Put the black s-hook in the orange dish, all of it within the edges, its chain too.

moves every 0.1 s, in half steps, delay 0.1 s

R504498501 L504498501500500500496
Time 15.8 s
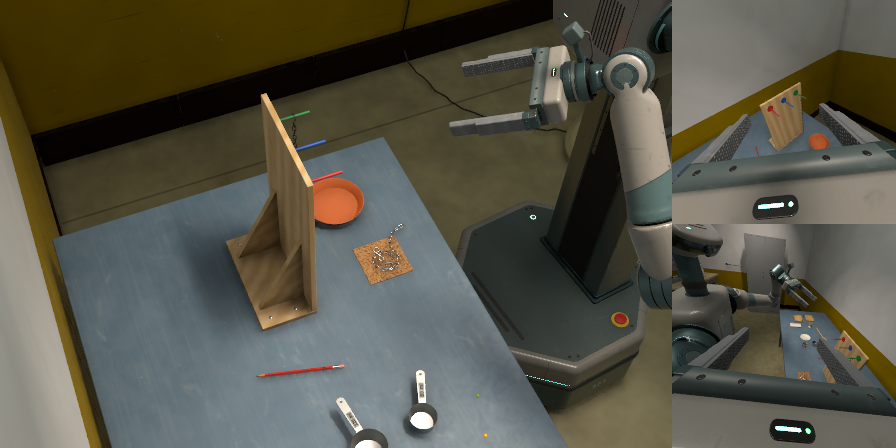C553 R555754641526529408404503473128e531815726 L550775519411541520523501597127e636810456

L497502504500498500500
L490508513500496498488
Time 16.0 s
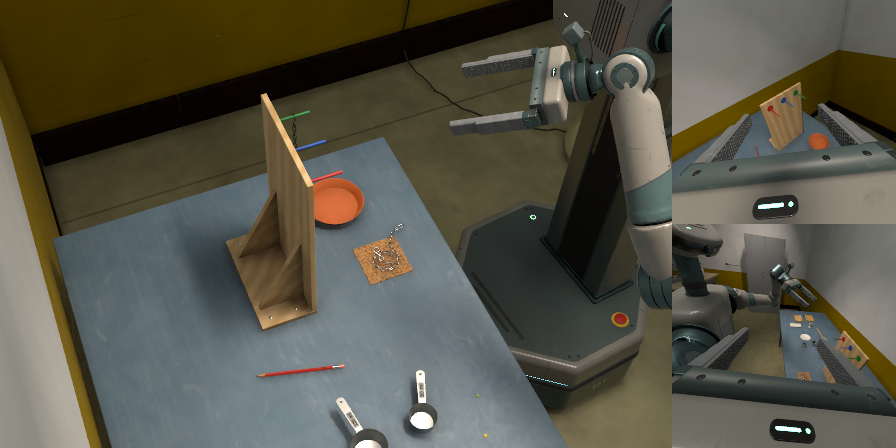C553 R555753641526529408404503473128e531815726 L550775520411541520522501597124e636810456

L472520527501488494500
L454534544501482492485
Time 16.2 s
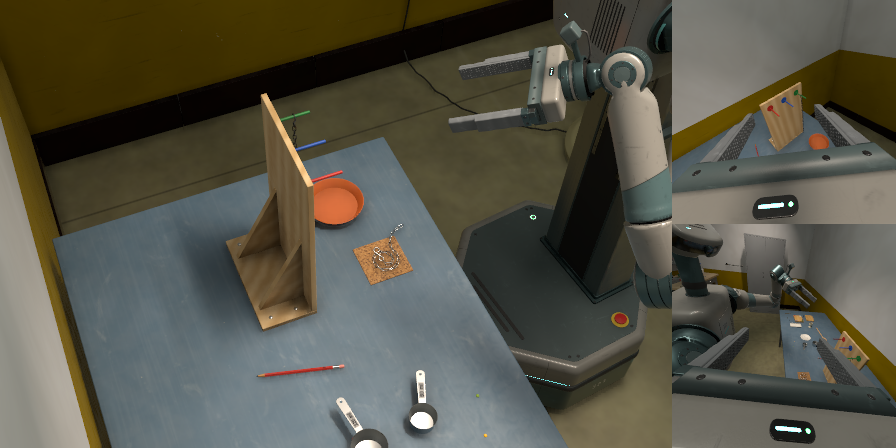C553 R555753641526529408404503473128e531815726 L548776521411542518520500598112e632810457

L436546560502474488500
L424554571502470486486e365476559
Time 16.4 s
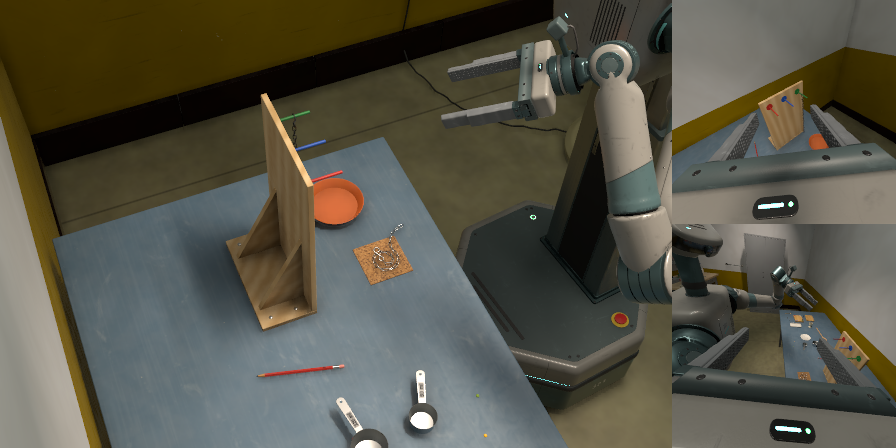C553 R555753641526529408404503473128e531815726 L541781527412545511512499599084e623810461

L420558574500468486500e376448554
L418560572500466486489e391424548
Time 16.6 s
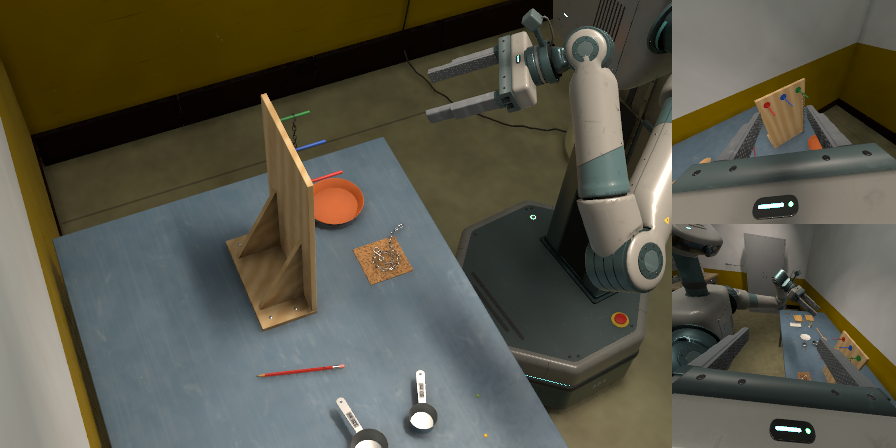C553 R555754641526529408404503473128e531815726 L536785532413548505505498600083e611806466

L420562568500468486500e400412552
L419564564502468486494e408406553
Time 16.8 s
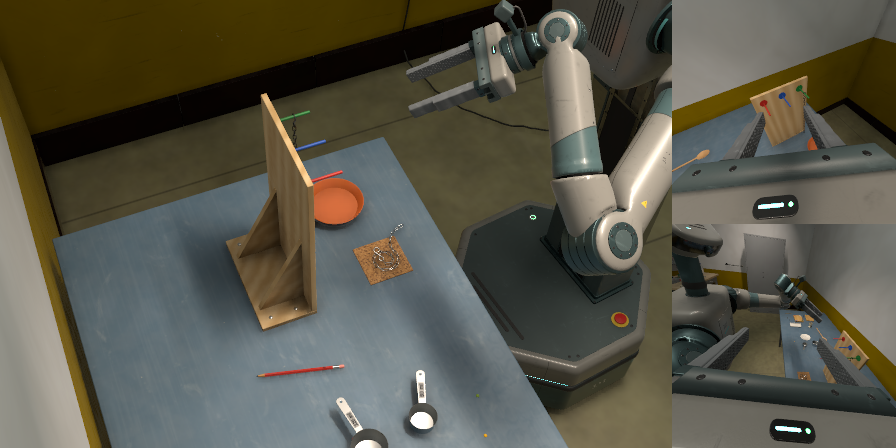C553 R555754641526529408404503473128e531815726 L529790538415552497495498600072e603799470

L417564564502470486500e411406561
L415566562502472486495e417408566
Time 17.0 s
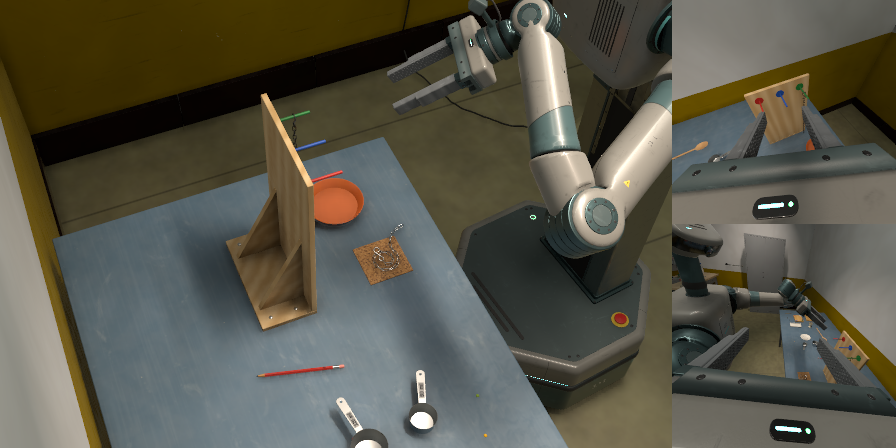C553 R555753641526529408404503473128e531815726 L520797544418556488484498599061e595791475

L414568559502476488500e424410573
L414570557502476488496e425434579
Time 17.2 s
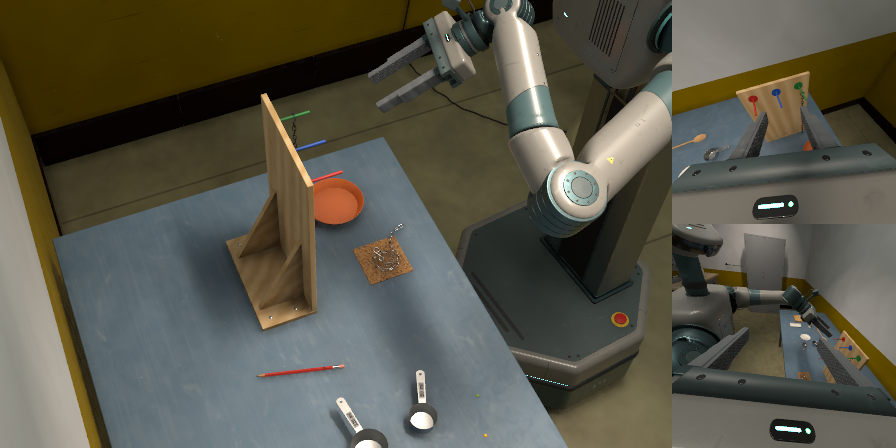C553 R555754641526529408404503473128e531815726 L514801548420558483479499598061e588784481

L414568553501478490500e429464583
L419566550501478490500e432468590
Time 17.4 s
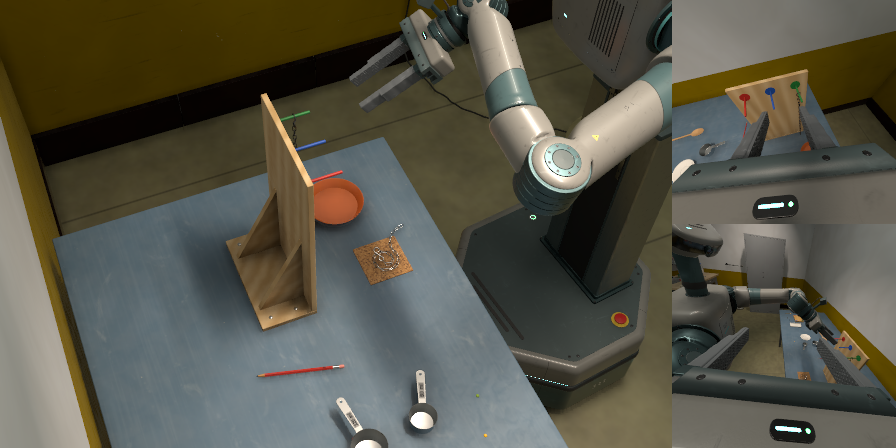C553 R555754641526529408404503473128e531815726 L507807553424561478472499596057e582780488

L430554539503482492500e445482578
L450540530503486494500
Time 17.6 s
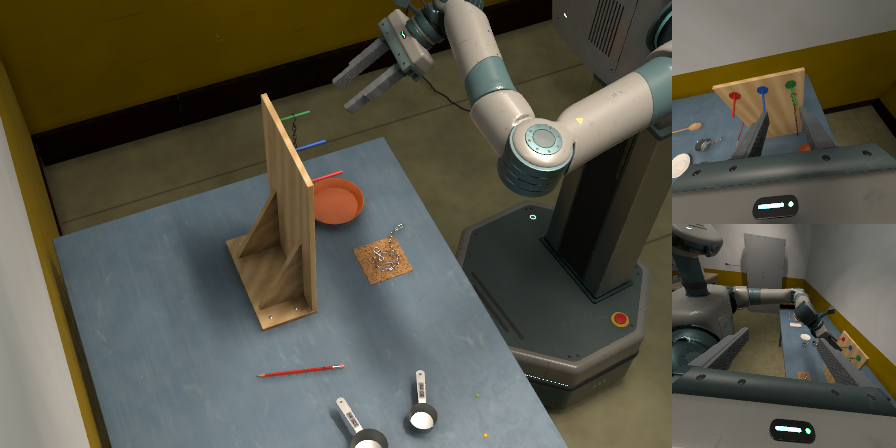C553 R555754641526529408404503473128e531814727 L499813558427563473465500594057e577777495

L470524516503492496500
L487512506502496498497
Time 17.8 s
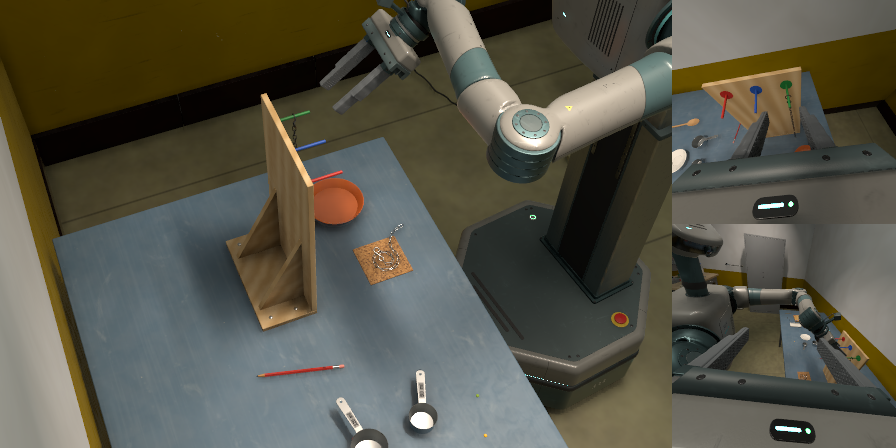C553 R555754641526529408404503473128e531814726 L496815559429564471463500593057e575778498

R504498497 L498504502500498500497
L502498500500500500500
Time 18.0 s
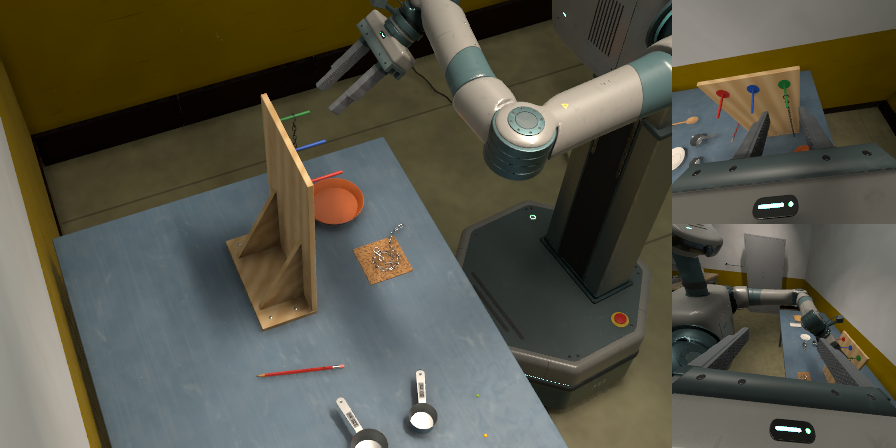C553 R555754641526529408404503473128e531814726 L496816559429564471463500593054e574778499

L504498501
hold
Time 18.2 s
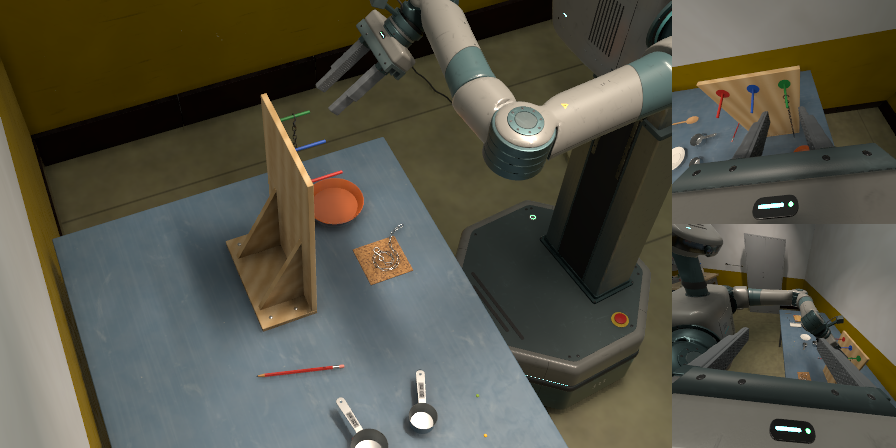C553 R555754641526529408404503473128e531815726 L496816559429564471463500593054e574778499

hold
hold
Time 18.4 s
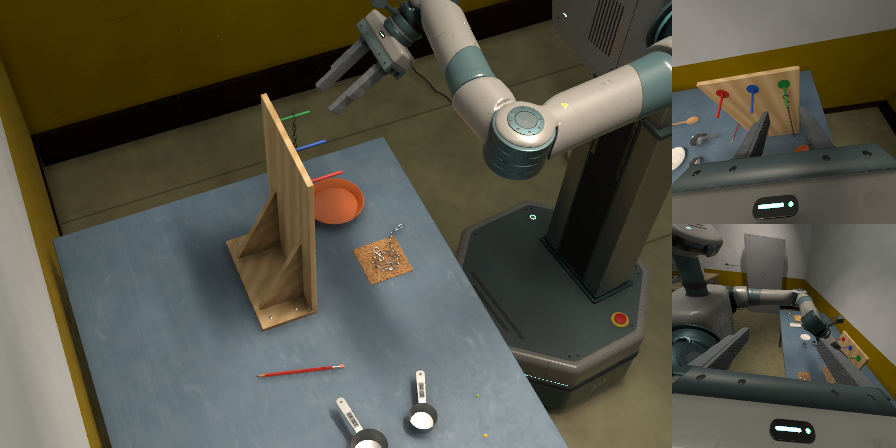C553 R555754641526529408404503473128e531815726 L496816559429564471463500593054e574778499

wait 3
L506496499
L506496497
hold
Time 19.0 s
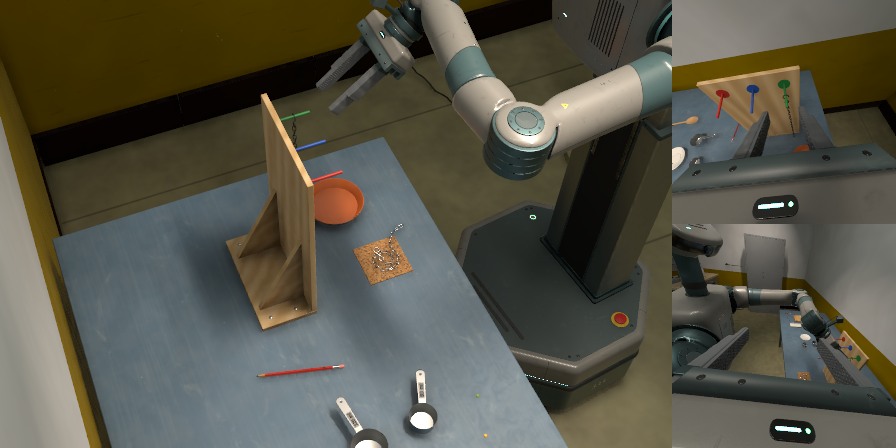C553 R555754641526529408404503473128e531815726 L496816559429564471463500593054e574778499

hold
hold
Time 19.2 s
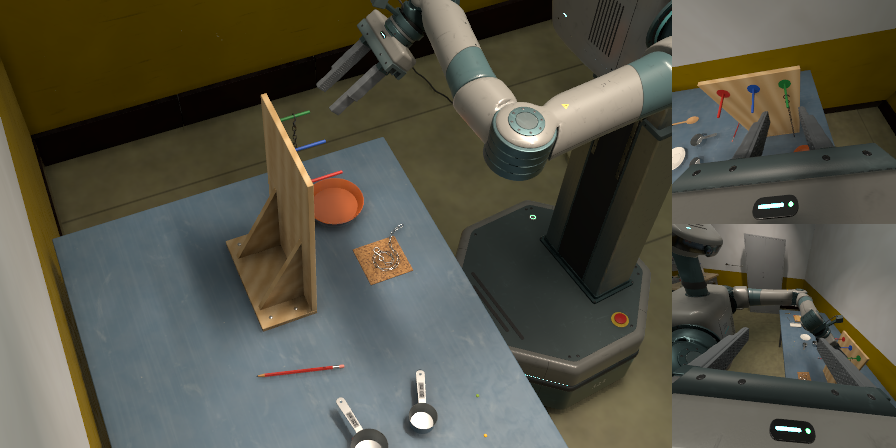C553 R555754641526529408404503473128e531815726 L496816559429564471463500593054e574778499

hold
L496504499500500500497
L486512498
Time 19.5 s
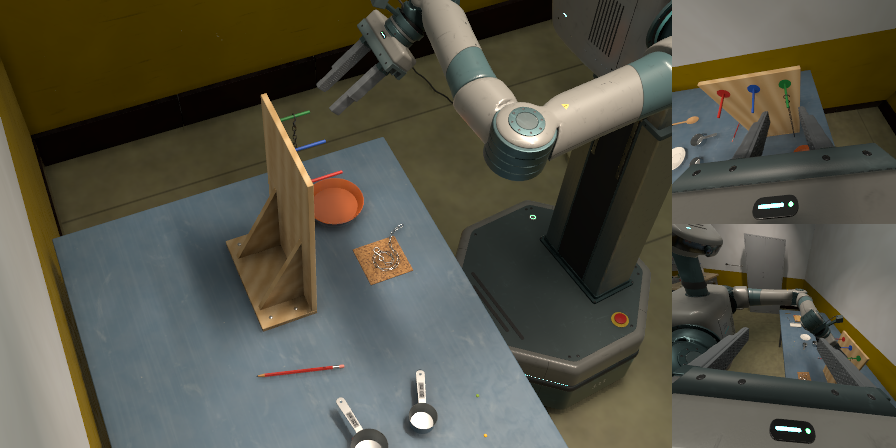C553 R555754641526529408404503473128e531815726 L496816559429564471463500593054e574778499

L469528494
L455538492502500500497
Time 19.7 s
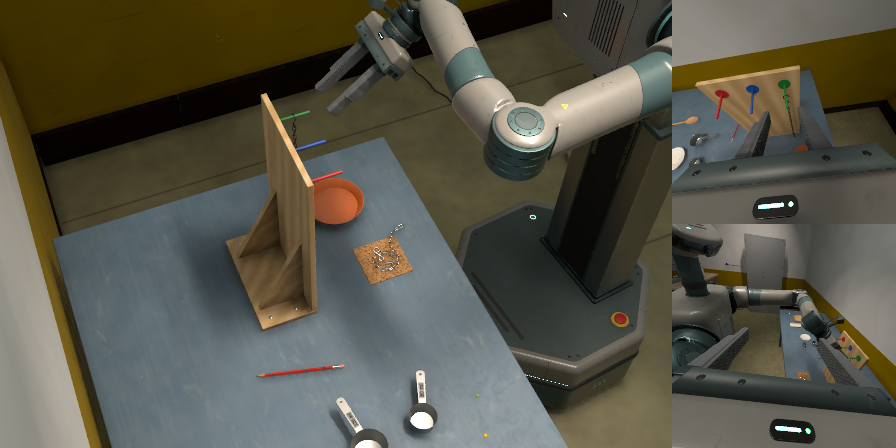C553 R555754641526529408404503473128e531815726 L493818559429564471463500593048e574779500

L451544488
L453544486500500500497
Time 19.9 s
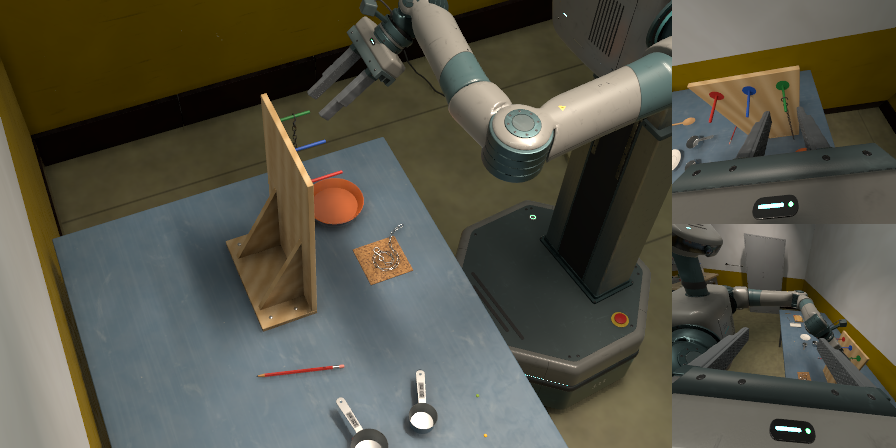C553 R555754641526529408404503473128e531815726 L489821558429565471463500593048e573782500

L456540484
L460538485500500502497
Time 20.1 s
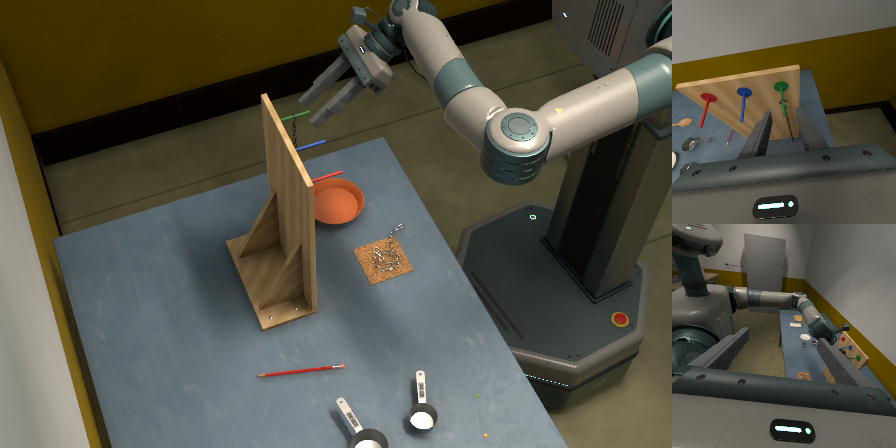C553 R555754641526529408404503473128e531814726 L484826556429565471462500593042e573784501

L468532486
L475524489502502502497
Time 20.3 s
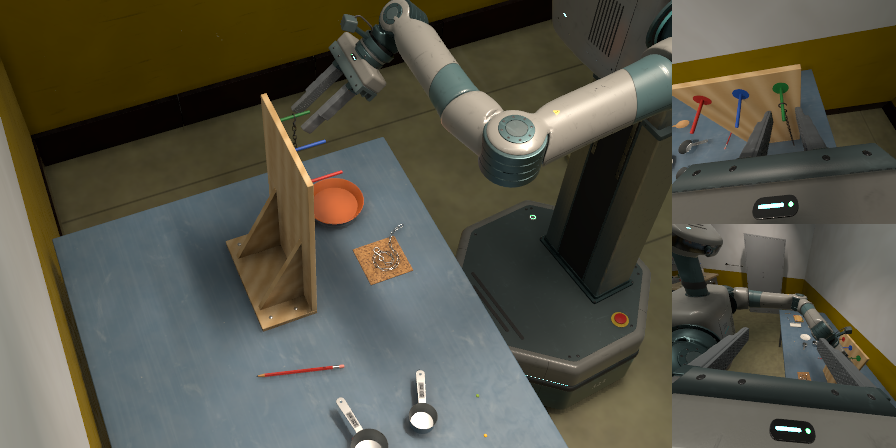C553 R555754641526529408404503473128e531814726 L482828556429565471462500593042e573786502

L485512492
L495504495500502500497
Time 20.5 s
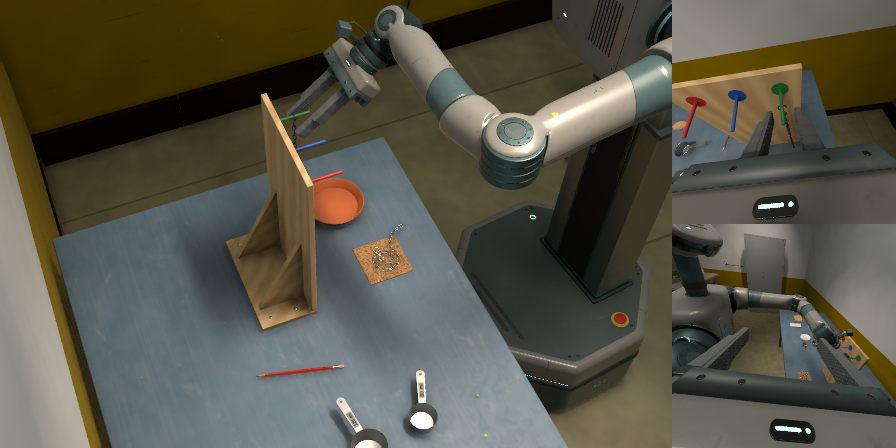C553 R555754641526529408404503473128e531814726 L480830555429564472463500593036e573787501

L500500498500500500500
hold
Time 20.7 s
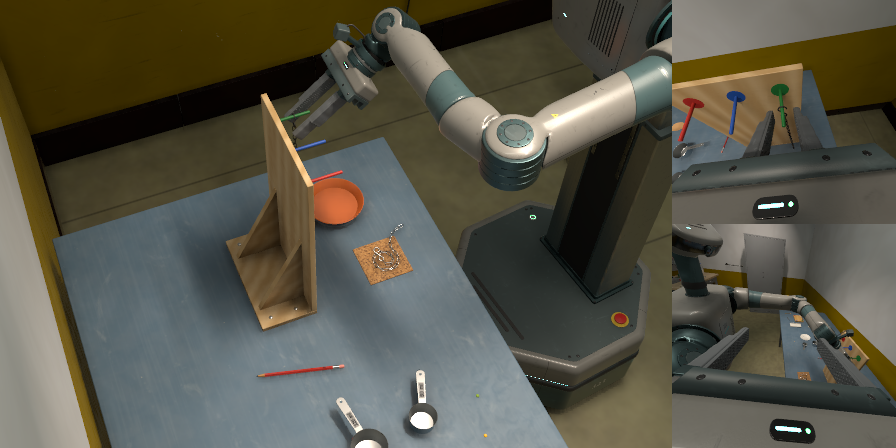C553 R555754641526529408404503473128e531814726 L480830555429565472463500593036e573787501

hold
L504498499500500500497
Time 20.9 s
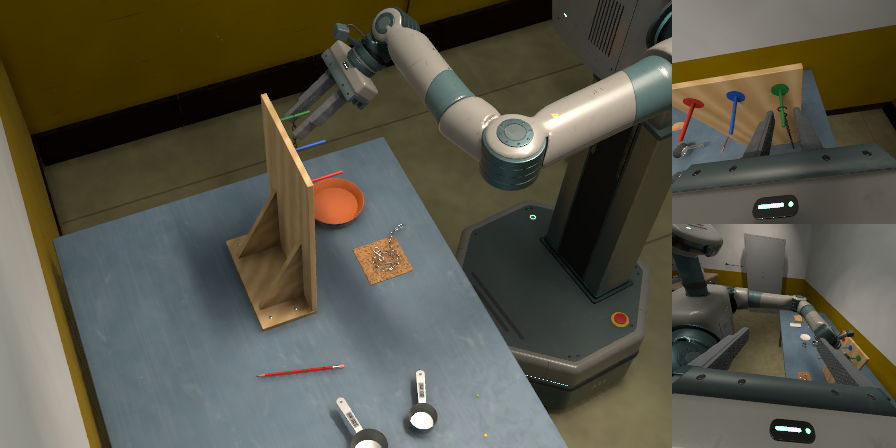C553 R555754641526529408404503473128e531815726 L479830555429565472463500593036e573787502

hold
L504498499500500500497
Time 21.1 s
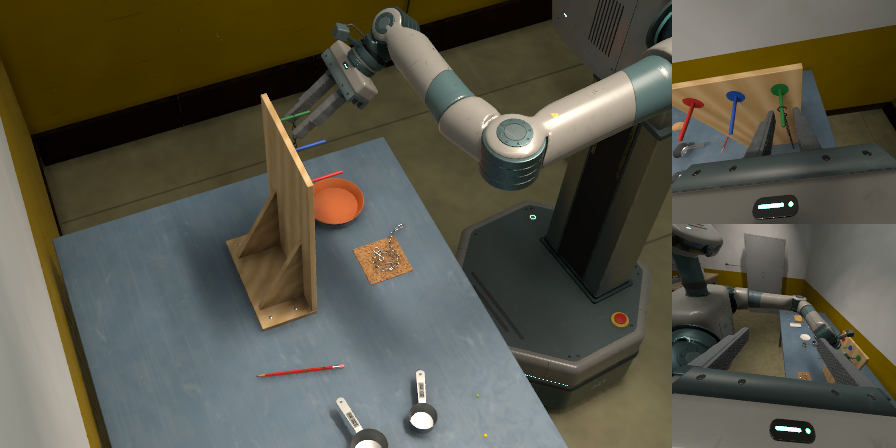C553 R555754641526529408404503473128e531815726 L480830555429565472463500593033e573787502

hold
L502496500500500500497
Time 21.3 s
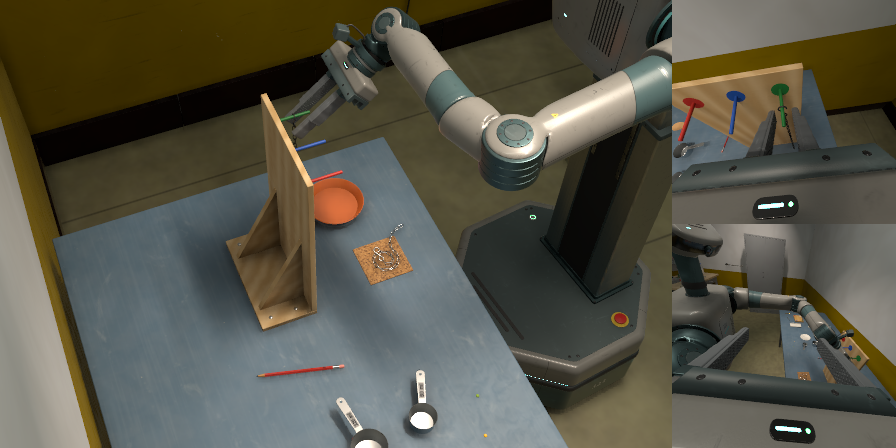C553 R555754641526529408404503473128e531815726 L480830555429565472463500593030e573787502

hold
L504498499500500500497
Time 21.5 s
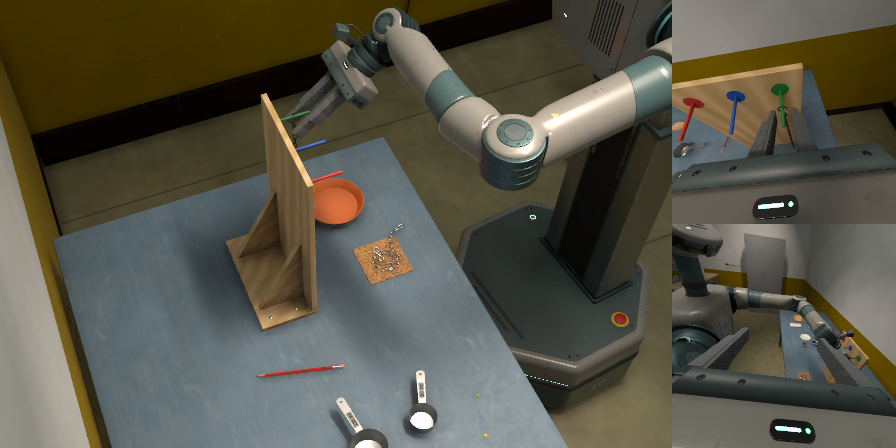C553 R555754641526529408404503473128e531815726 L479830555429565472463500593027e573787502

L504498499
L504498499500500502497
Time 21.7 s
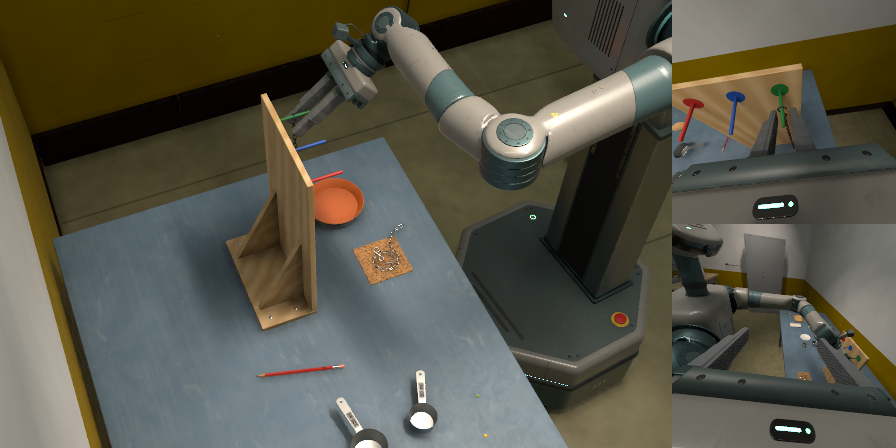C553 R555754641526529408404503473128e531815726 L480830555429565472463500593021e573787502

hold
L504498499500500500497
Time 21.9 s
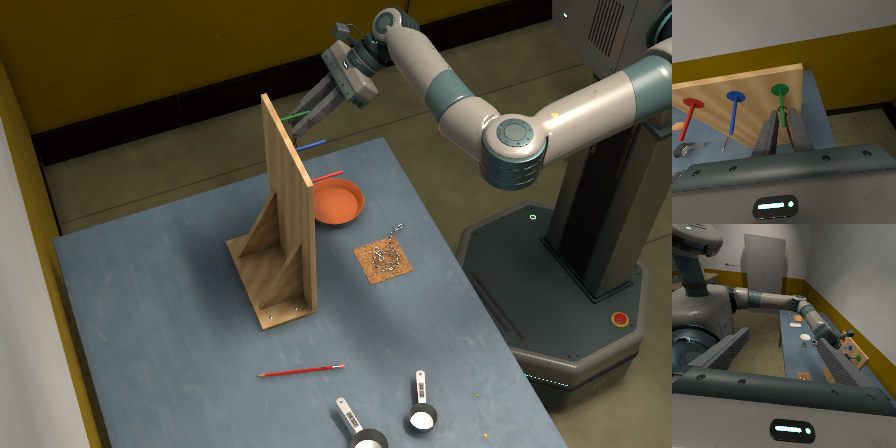C553 R555754641526529408404503473128e531815726 L480830555429564472463500593021e573787502

hold
L502498498500500500497
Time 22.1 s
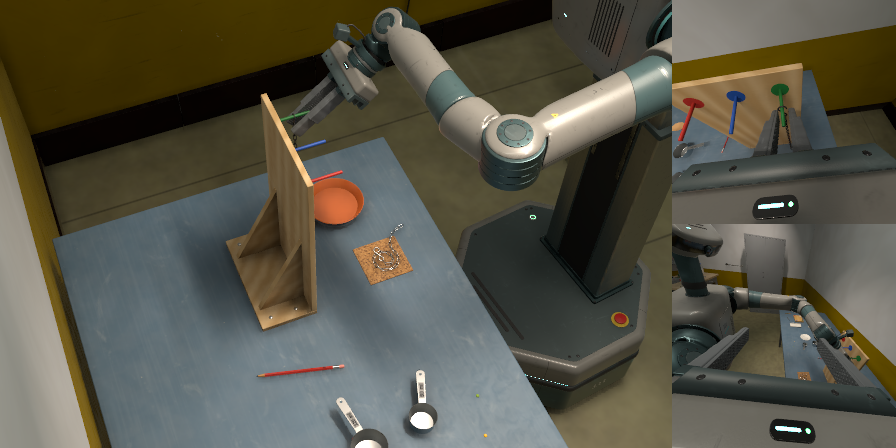C553 R555754641526529408404503473128e531815726 L480830555429565472463500593015e573787502

hold
L502498500500500500497
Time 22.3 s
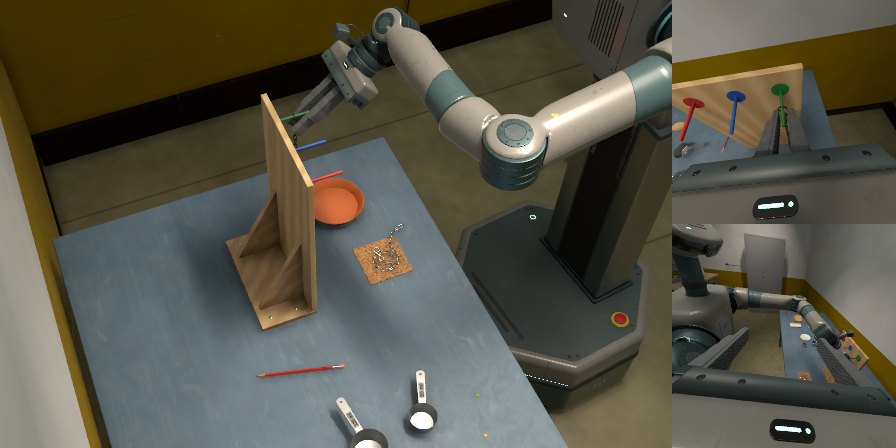C553 R555754641526529408404503473128e531815726 L479830554429564472463500593012e573787502

L504498501
L504498501500500500497
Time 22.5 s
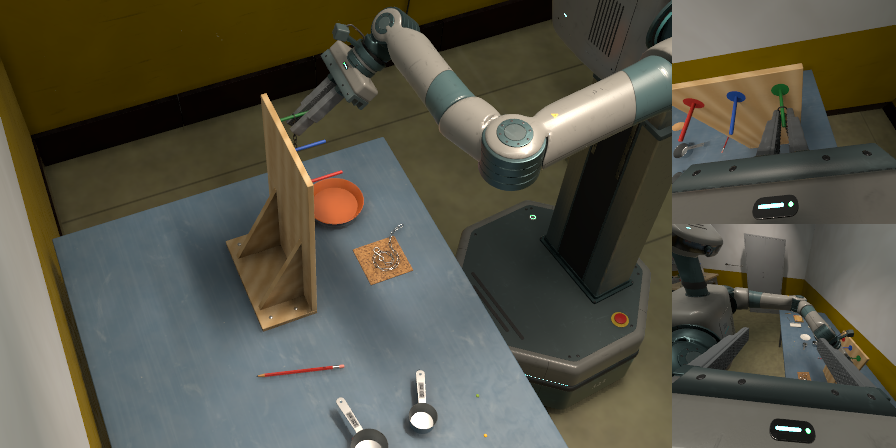C553 R555754641526529408404503473128e531815726 L479830555429565472463500593012e573787502

hold
hold
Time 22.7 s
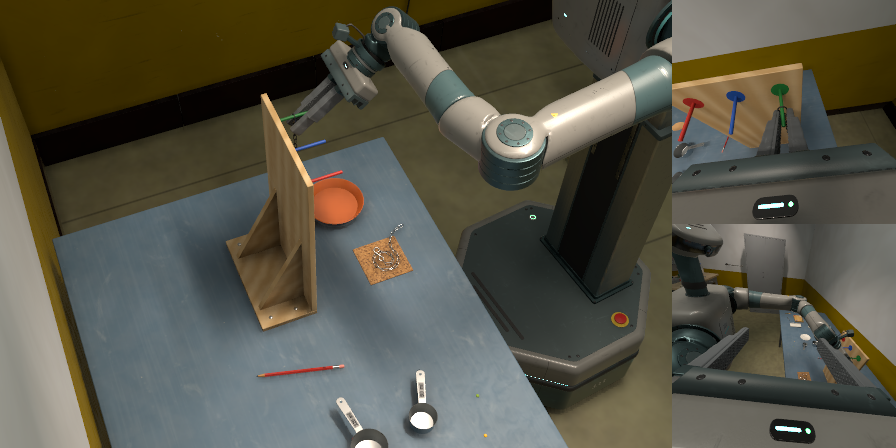C553 R555754641526529408404503473128e531815726 L479830555429565472463500593011e573787502

hold
hold
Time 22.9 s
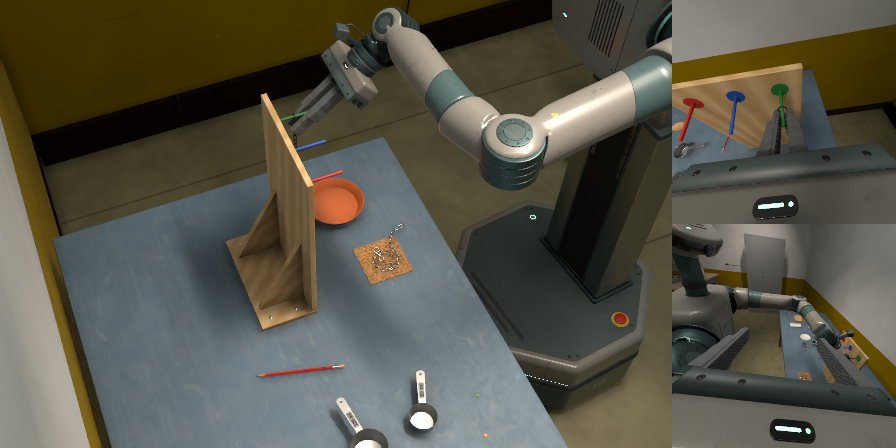C553 R555754641526529408404503473128e531815726 L479830555429565472463500593011e573787502

hold
hold
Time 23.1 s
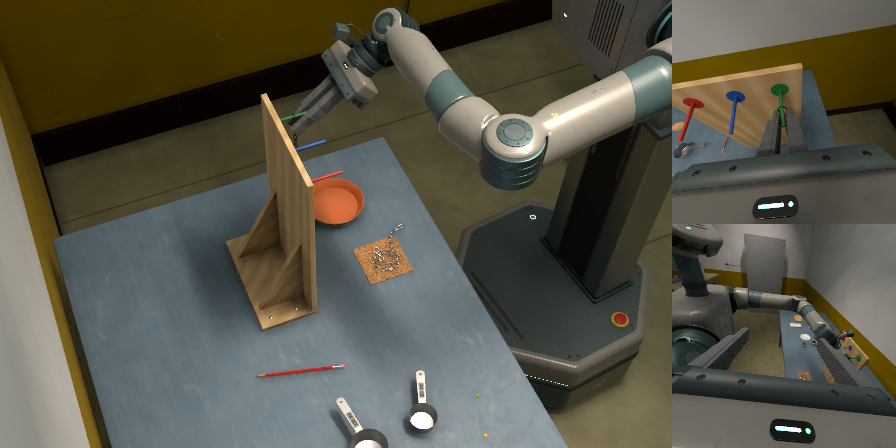C553 R555754641526529408404503473128e531815726 L479830555429565472463500593011e573787502

hold
hold
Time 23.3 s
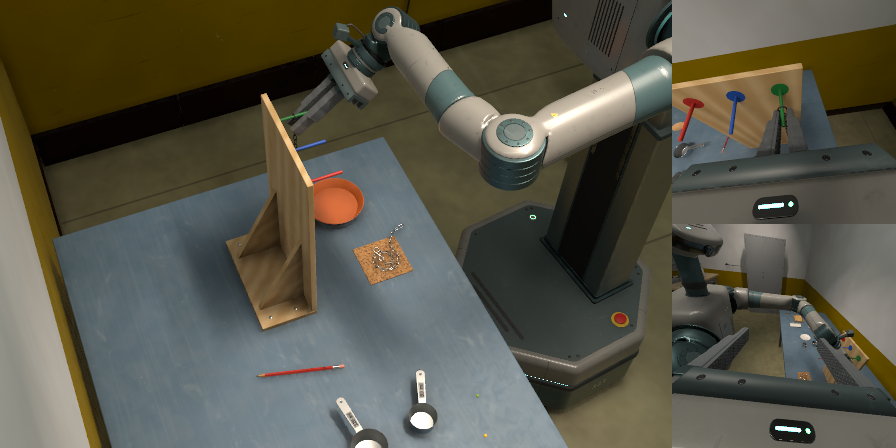C553 R555754641526529408404503473128e531815726 L479830555429565472463500593011e573787502

hold
hold
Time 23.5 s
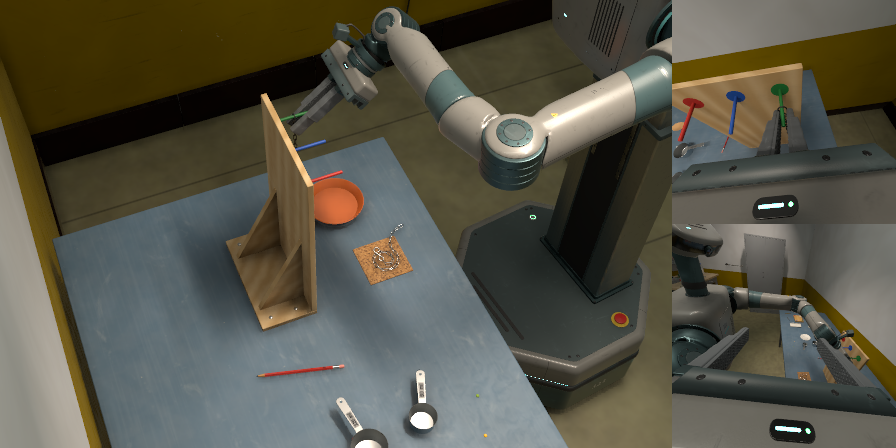C553 R555754641526529408404503473128e531815726 L480830555429565472463500593011e573787502

L504496499
L504494499
L504490499500500502500
L508492499
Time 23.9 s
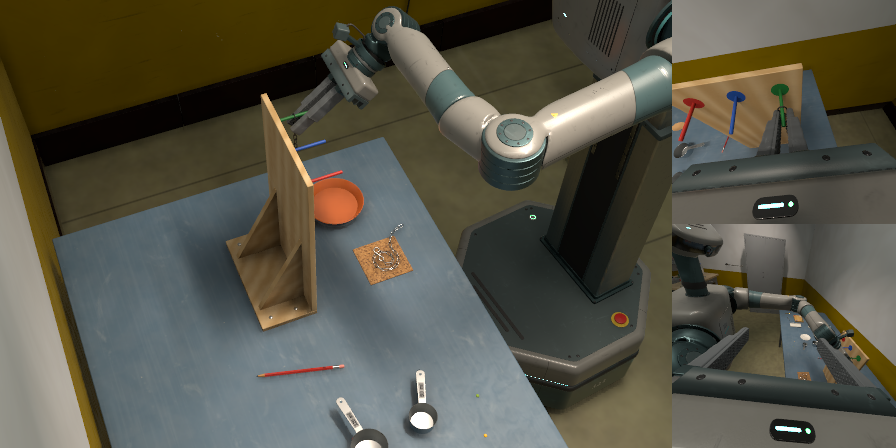C553 R555754641526529408404503473128e531815726 L480830555429564472463500593011e573787502

L512494502
L522496505
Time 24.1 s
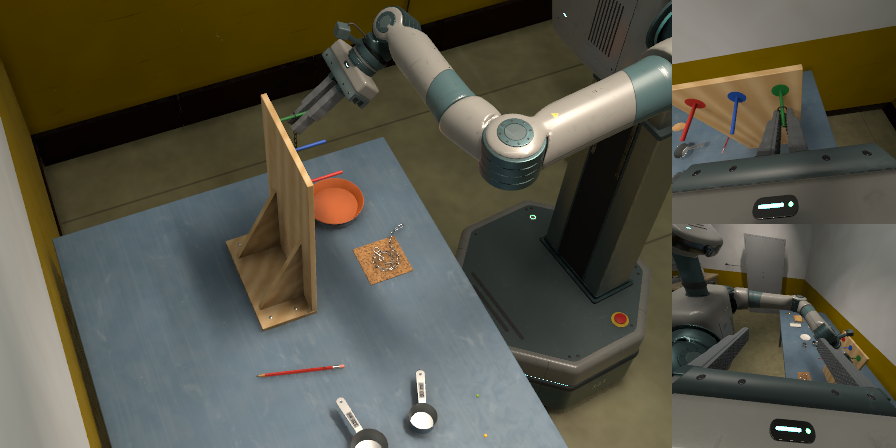C553 R555754641526529408404503473128e531815726 L480829555429564472463500593011e573787501

L531498510
L544498516e500498500
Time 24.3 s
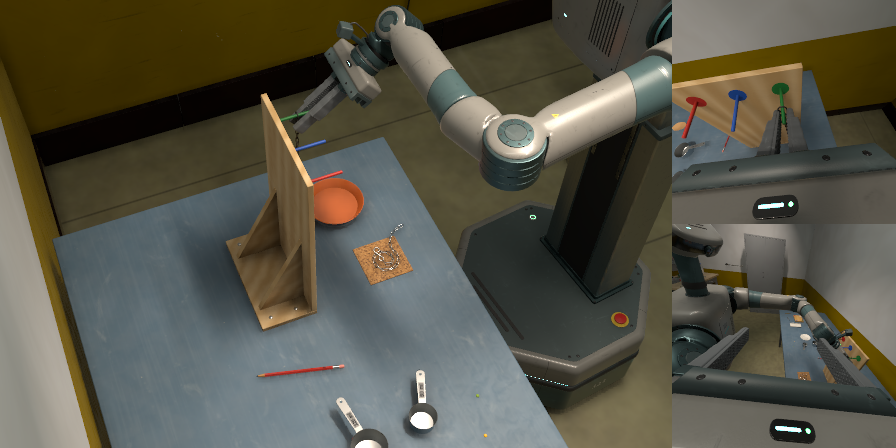C553 R555754641526529408404503473128e531815726 L482829555429564472463500593011e573787501

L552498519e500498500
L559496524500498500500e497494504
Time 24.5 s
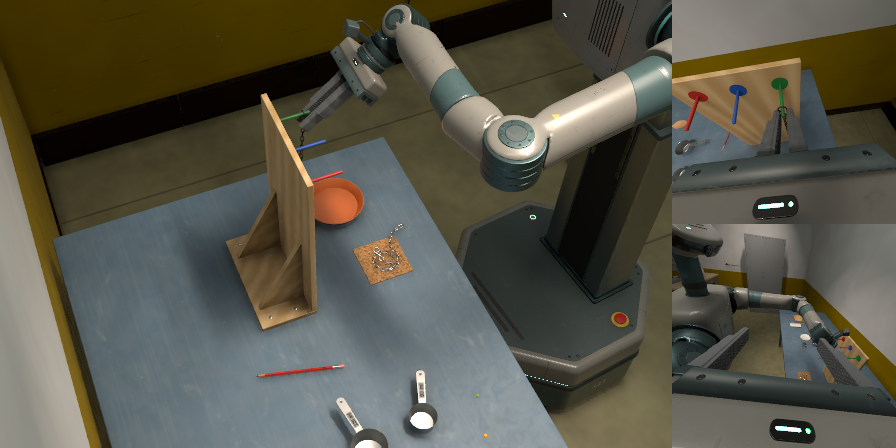C553 R555754641526529408404503473128e531815726 L486829557428564472463500593011e573787501

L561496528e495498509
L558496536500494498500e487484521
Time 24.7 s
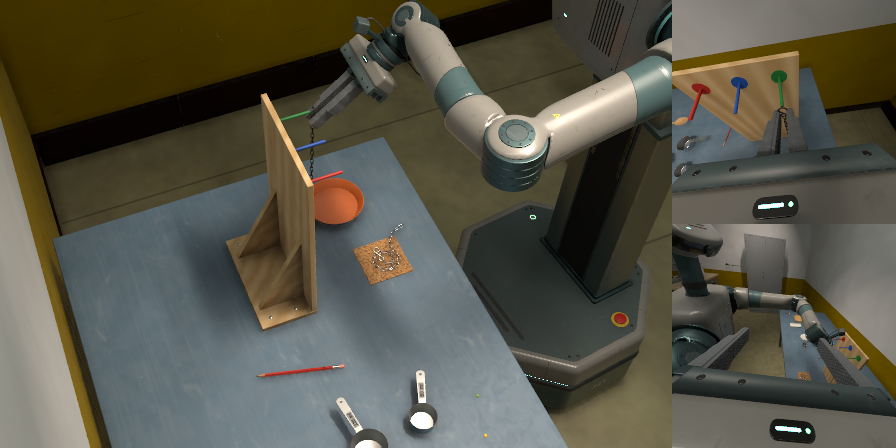C553 R555754641526529408404503473128e531815726 L492829560429564471462500593011e573786501

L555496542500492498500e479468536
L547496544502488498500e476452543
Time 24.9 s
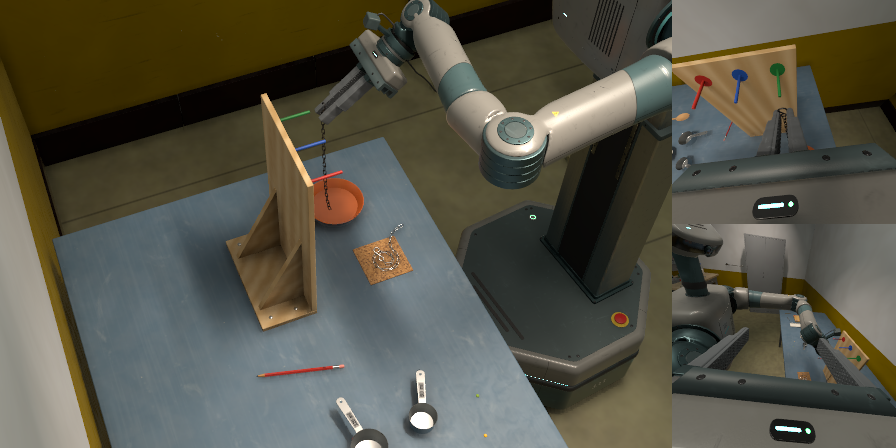C553 R555754641526529408404503473128e531815726 L495829562429564470461500592011e572784503

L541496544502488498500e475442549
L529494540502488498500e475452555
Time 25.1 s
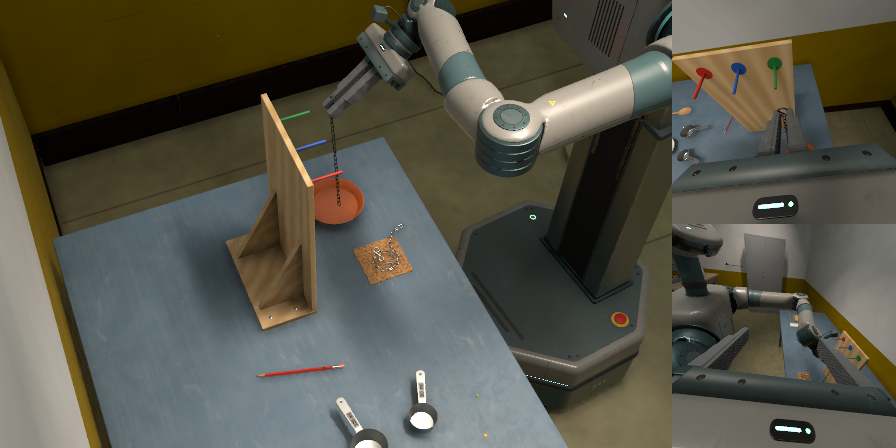C553 R555754641526529408404503473128e531815726 L498829566431565468458499591011e570780507

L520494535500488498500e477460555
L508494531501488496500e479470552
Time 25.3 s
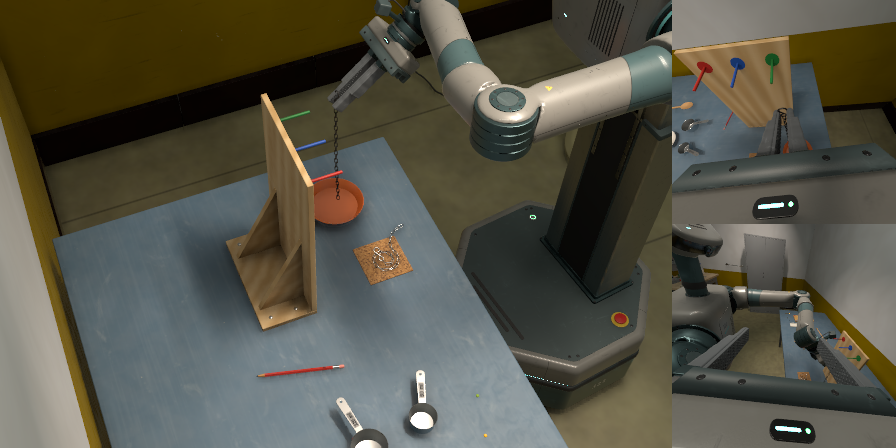C553 R555753641526529408404503473128e531814726 L500828570432565466455499589011e568776511

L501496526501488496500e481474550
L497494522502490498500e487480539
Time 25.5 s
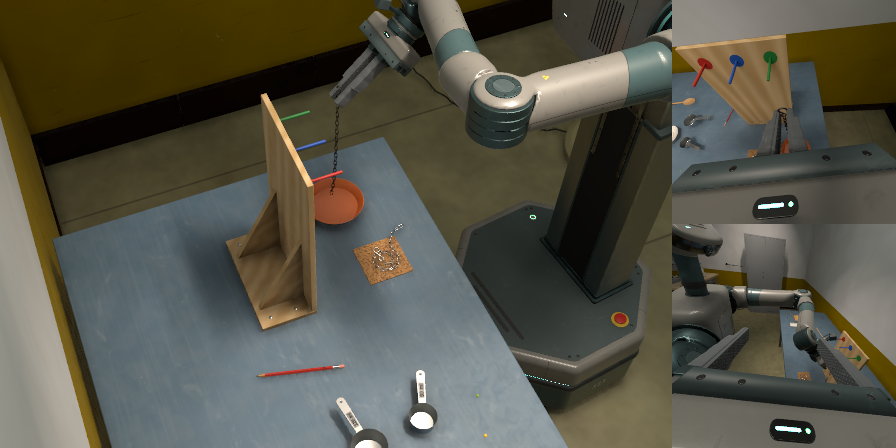C553 R555754641526529408404503473128e531814726 L500828572434566464451500587011e567774515

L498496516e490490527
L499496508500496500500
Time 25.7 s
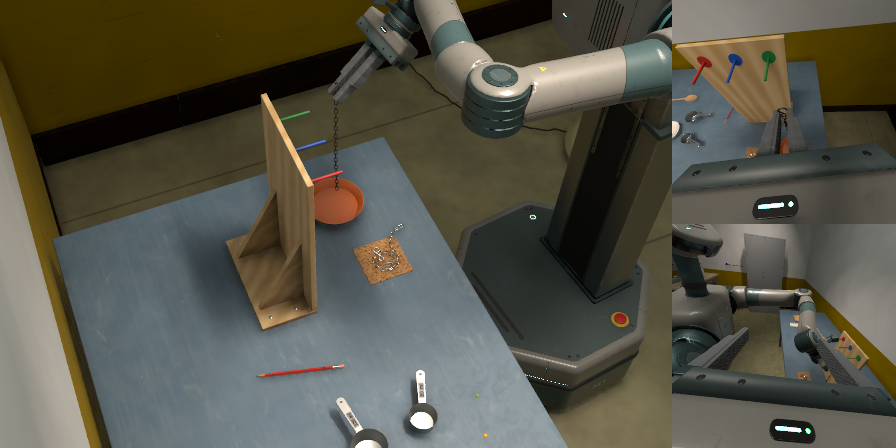C553 R555754641526529408404503473128e531814727 L499828574435566462449499586011e566772518

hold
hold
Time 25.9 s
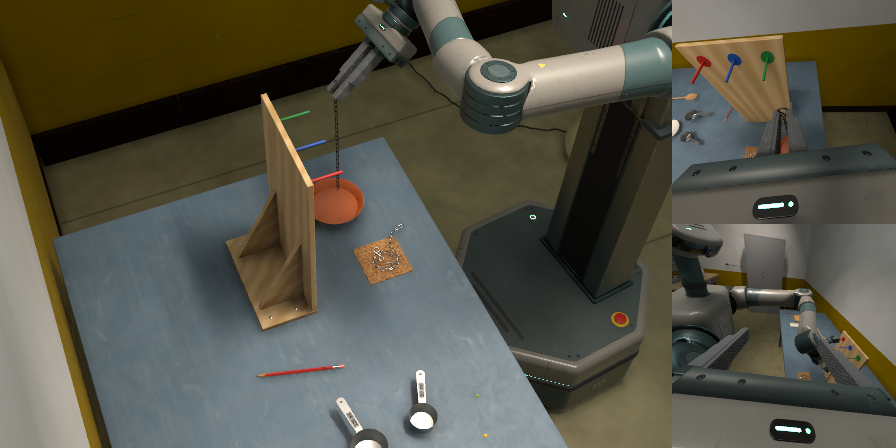C553 R555754641526529408404503473128e531814726 L499828574435566462449500586011e565772519

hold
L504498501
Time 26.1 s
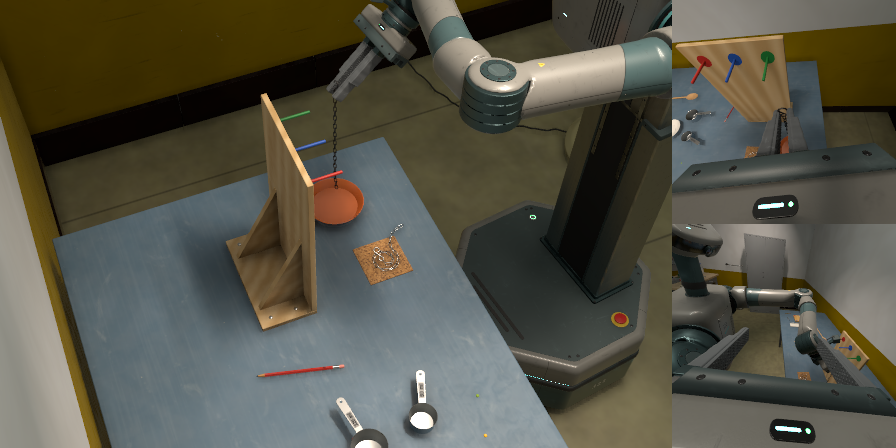C553 R555754641526529408404503473128e531814726 L499828574436566462449500586011e565772519

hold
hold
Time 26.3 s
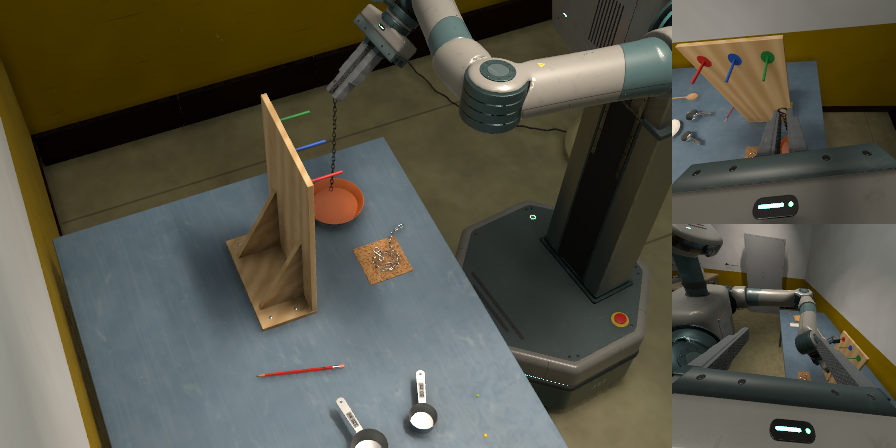C553 R555754641526529408404503473128e531814726 L499828574435566462449500586011e565772519

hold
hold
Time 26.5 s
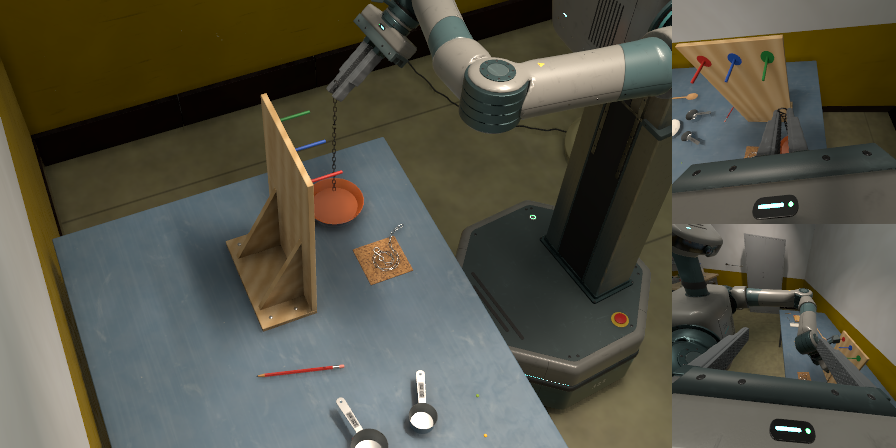C553 R555754641526529408404503473128e531814726 L499828574435566462449500586011e565772519

hold
hold
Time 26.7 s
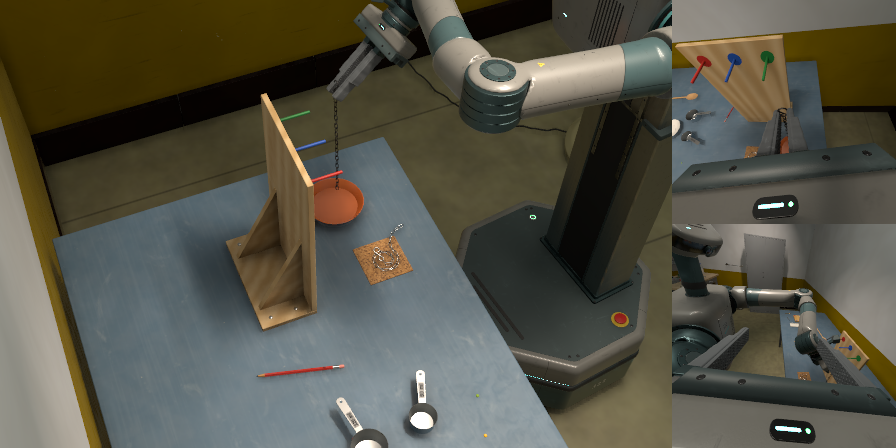C553 R555754641526529408404503473128e531814726 L499828574435566462449500586011e565772519

hold
hold
